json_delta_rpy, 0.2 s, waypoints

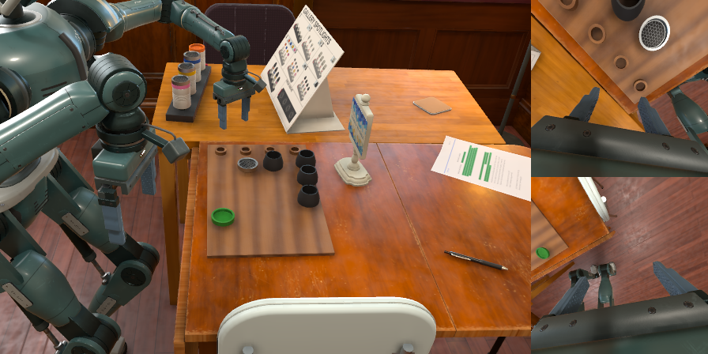R 400 -330 319, 1 0 -100, 0 -100 0, 110. L 384 360 96, 0 0 -100, -61 -79 -1, 67. Base. Camera 693 -911 838, -13 80 -58, 98 20 5

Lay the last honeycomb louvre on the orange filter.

{"right": {"position": {"x": -0.7, "y": -0.3, "z": 0.1}, "rotation": {"roll": 0.1, "pitch": 0.6, "yaw": 0.0}}, "left": {"position": {"x": 31.7, "y": -46.1, "z": -12.0}, "rotation": {"roll": -0.2, "pitch": -0.5, "yaw": 1.0}}, "base": {"forward": -0.4, "left": 0.0, "turn_left": 0.0}}
